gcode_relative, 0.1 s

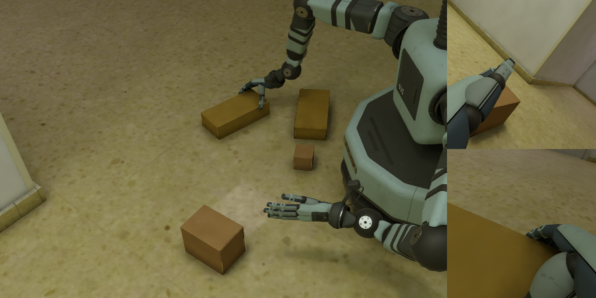R 490 -497 53, 50 29 -82, 51 -86 1, 81, tips 15 -22 96, 18 98 99, 4 97 101, -10 102 95. L 431 127 216, 34 -93 -8, -94 -35 3, 25, tips 47 -87 62, 22 -120 81, 4 -129 85, -15 -122 82. Camera 587 1029 1176, 1 -75 -66, -99 6 -8

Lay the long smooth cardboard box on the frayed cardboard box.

T1 G91 G1 X-2.1 Y2.8 Z0.1 A0.1 B0.1 C3.2 S80.6
T2 G91 G1 X0.0 Y0.0 Z0.0 A0.0 B0.0 C0.0 S25.0
